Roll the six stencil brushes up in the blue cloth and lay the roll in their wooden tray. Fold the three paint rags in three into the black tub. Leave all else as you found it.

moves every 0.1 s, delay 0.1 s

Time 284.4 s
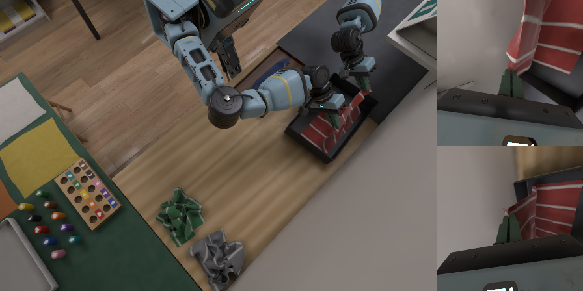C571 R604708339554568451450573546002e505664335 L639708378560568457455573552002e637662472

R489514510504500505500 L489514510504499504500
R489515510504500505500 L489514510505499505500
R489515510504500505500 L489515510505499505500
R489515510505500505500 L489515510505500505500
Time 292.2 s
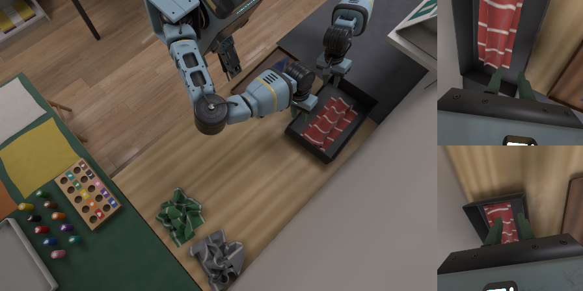C571 R575720353524595478430532563032e495666330 L614723392526594477431534564032e637668472

R485494509 L487492510502500502500
R490496506 L491495507
R495498503 L495498503
L499499500
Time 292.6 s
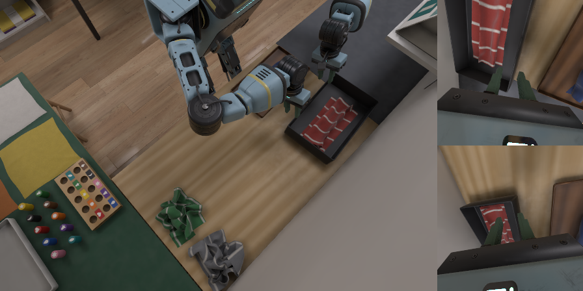C571 R570718357523595479429532564032e491664329 L609720396524595479430532564032e637666472

hold
hold
R507501499501500499500 L504500498500500498500
R515502498501500497500 L508500495500500496500
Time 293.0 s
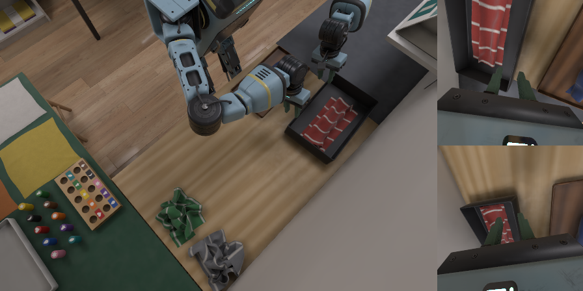C571 R570718357523595479430531564032e491664329 L609720396524595479430532564032e637666472

R522503496501500495500 L512501491500500495500e498495493
R526504495501501494500 L515503489500500494500
R527506494501501493500 L517504488500500493500
R527507494501500493500 L518504488500501492500
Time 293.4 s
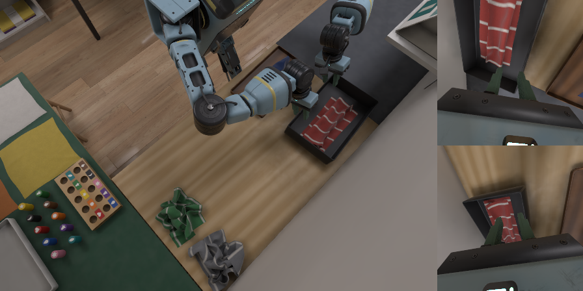C571 R580719355530593480433536565032e494666330 L615721392532593479433537564032e637665470

R526508492501500493500 L518505488500501492500
R526509491501500493500 L518506487500500492500
R525510490501500494500 L518508487500500493500
R523510488501500495500 L518509486500500495500
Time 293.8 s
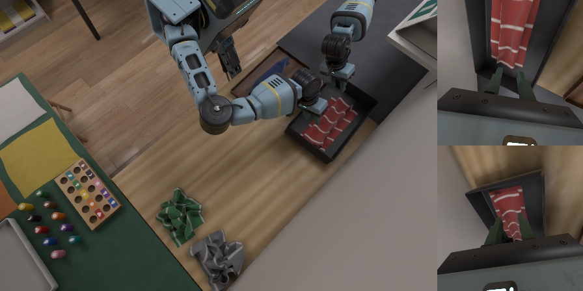C571 R590722352539590482436541565032e498670332 L622722387541589480438544565032e635665466

R522511488 L519511486
R521513487 L518512486
R520515488 L518514486e496504493
R518516488 L517516486
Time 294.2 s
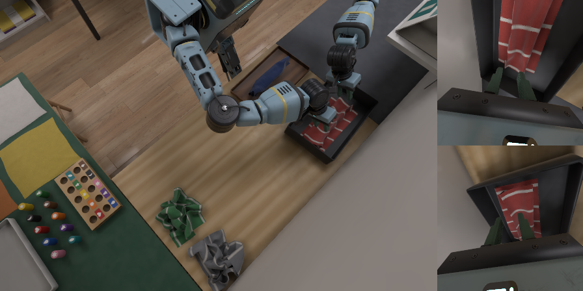C571 R601728345543589483438543566032e503674335 L631728380545587480440546565032e634668462

R515518488 L515518487
R512522490 L512521489
R510523492501500501500 L510522491502500502500
R506525494502500502500 L506522494503499503500
